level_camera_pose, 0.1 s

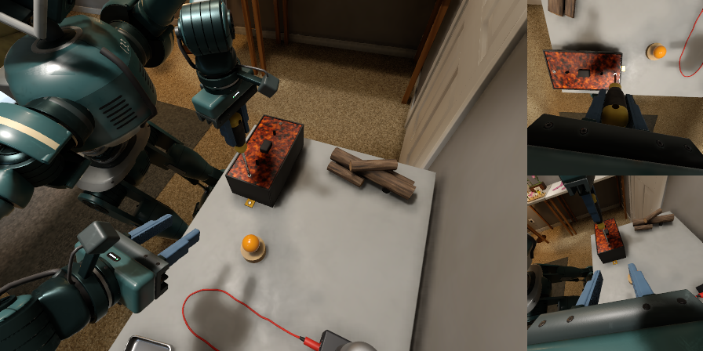R -177 367 156, 39 57 72, 87 1 -49, 46. L -97 378 364, 0 100 0, -59 0 -81, 33. Base. Camera 628, -9 82 56, 99 11 0
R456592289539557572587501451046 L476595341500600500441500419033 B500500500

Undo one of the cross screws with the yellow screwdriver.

L476594341500600500447500415000
